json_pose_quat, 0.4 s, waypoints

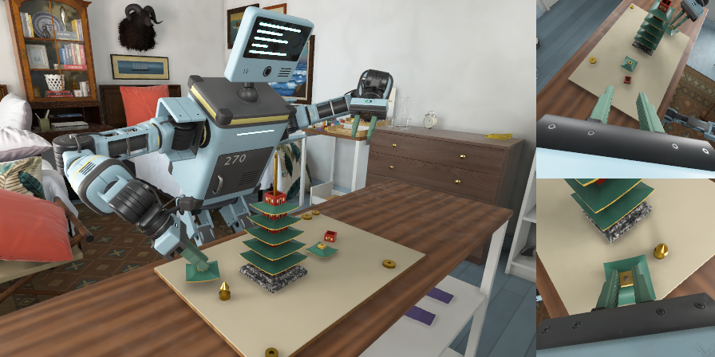R 502 -429 65, 31 58 -75, 88 -47 1, 21. L 533 122 314, 23 -63 -74, -94 -35 0, 37. Base. Camera 1113 -774 477, -72 64 -29, 66 75 2
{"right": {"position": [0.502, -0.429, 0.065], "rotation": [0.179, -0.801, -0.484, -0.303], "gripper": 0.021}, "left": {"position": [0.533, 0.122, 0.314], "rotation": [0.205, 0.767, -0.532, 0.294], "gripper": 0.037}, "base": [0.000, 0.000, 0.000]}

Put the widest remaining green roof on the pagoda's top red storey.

{"right": {"position": [0.519, -0.398, 0.220], "rotation": [0.143, -0.851, -0.390, -0.320], "gripper": 0.015}, "left": {"position": [0.532, 0.122, 0.314]}}
